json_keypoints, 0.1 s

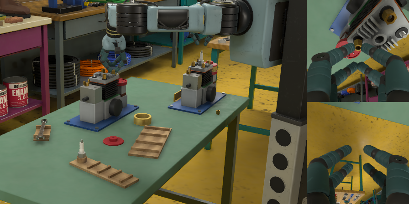R 548 -246 220, 16 -25 -96, 84 54 0, 19, tips 19 -18 131, 19 17 131, -19 17 131, -19 -17 131. L 529 285 187, 24 -15 -96, 52 86 0, 8, tips 19 12 130, 19 -12 131, -19 -6 128, -19 6 128. Base. Camera -837 1414 648, 67 -67 -32, -69 -72 3
{"right": {"points": [528.7, -216.4, 334.4, 531.3, -256.9, 219.8, 563.9, -236.1, 219.7], "thumb": [18.6, -17.8, 131.0], "index": [18.6, 17.1, 131.0], "middle": [-18.6, 17.3, 130.7], "ring": [-18.6, -16.9, 131.3]}, "left": {"points": [500.0, 302.4, 302.0, 536.5, 296.6, 186.9, 521.9, 272.4, 187.0], "thumb": [18.7, 12.5, 130.0], "index": [18.6, -12.0, 130.6], "middle": [-18.6, -6.1, 127.9], "ring": [-18.6, 6.4, 127.9]}, "base": [0.0, 0.0, 0.000]}

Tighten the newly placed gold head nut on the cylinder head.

{"right": {"points": [528.7, -216.6, 334.4, 531.3, -257.0, 219.8, 563.7, -236.4, 219.7], "index": [18.6, 16.6, 131.0], "middle": [-18.6, 17.4, 130.7], "ring": [-18.6, -17.1, 131.3]}, "left": {"points": [508.6, 309.5, 301.9, 530.8, 280.4, 187.2, 512.1, 273.2, 187.2], "thumb": [18.6, 5.8, 127.6], "index": [18.6, -0.8, 126.2], "middle": [-18.6, -1.0, 125.9], "ring": [-18.6, 2.0, 125.6]}, "base": [-0.1, 0.0, 0.000]}
